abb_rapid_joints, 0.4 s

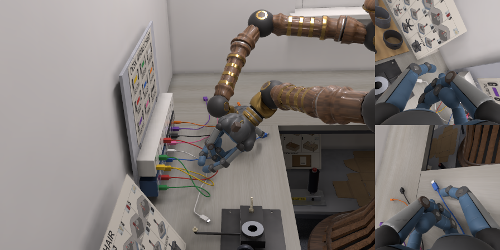R joints 10 98 -122 88 117 -102 21, 541 -113 52, -47 -56 -68, 45 51 -73, 0, tips 0 27 137, 22 0 179, 0 -26 93, -23 1 179. L joints 71 108 -98 136 45 -79 -74, 672 414 243, 68 38 -63, 55 31 77, 0, tips 0 -27 137, 17 0 179, 0 26 93, -17 0 179. Torso joints 191. Base. Camera 508 1443 962, 17 -85 -49, -98 -17 -6
T_ROB_R: MoveAbsJ [10.1,97.7,-122.1,88.0,117.1,-102.4,20.6], vmax, fine, tool0;
T_ROB_R: g_MoveTo 0.0;
T_ROB_R: Set_thumb [0.0,26.9,136.6];
T_ROB_R: Set_index [22.1,0.3,178.9];
T_ROB_R: Set_middle [0.0,-26.1,93.3];
T_ROB_R: Set_ring [-22.6,0.5,178.8];
T_ROB_L: MoveAbsJ [71.3,108.1,-98.3,135.8,45.0,-79.3,-74.4], vmax, fine, tool0;
T_ROB_L: g_MoveTo 0.0;
T_ROB_L: Set_thumb [0.0,-26.9,136.6];
T_ROB_L: Set_index [17.2,-0.3,178.9];
T_ROB_L: Set_middle [0.0,25.9,93.4];
T_ROB_L: Set_ring [-17.3,-0.2,178.9];
Set_torso [190.5];
Set_base [0.0,0.0,0.0];

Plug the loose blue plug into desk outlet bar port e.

T_ROB_R: MoveAbsJ [10.4,97.7,-122.1,88.2,117.0,-102.4,20.5], vmax, fine, tool0;
T_ROB_R: Set_thumb [0.0,34.6,120.7];
T_ROB_R: Set_index [19.6,0.3,178.9];
T_ROB_R: Set_middle [0.0,-25.0,110.1];
T_ROB_R: Set_ring [-20.1,0.0,178.9];
T_ROB_L: MoveAbsJ [71.2,108.2,-98.2,135.8,45.1,-79.5,-74.3], vmax, fine, tool0;
T_ROB_L: Set_thumb [0.0,-33.9,121.7];
T_ROB_L: Set_index [17.8,-0.7,178.4];
T_ROB_L: Set_middle [0.0,24.5,108.6];
T_ROB_L: Set_ring [-17.2,-0.2,178.9];
Set_base [0.1,0.0,0.0];
